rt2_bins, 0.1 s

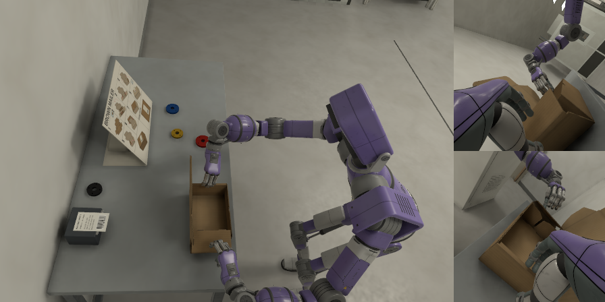R 600 -128 872, 22 1 -98, -5 100 0, 42, tips 15 19 124, 21 76 125, 4 75 126, -12 75 121. L 570 197 873, 41 -61 -68, -3 73 -68, 43, tips 15 -18 124, 21 -76 126, 4 -76 125, -13 -77 121. Base. Camera 684 690 2054, -11 -63 -77, -99 4 11

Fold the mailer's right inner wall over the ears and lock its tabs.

0 128 128 128 128 128 128 145 128 128 128 129 127 128 128 128 128 128 128 128 129 122 127 129 128 128 143 128 128 128 128 129 128 127 127 128 128 128 128 128 128 128
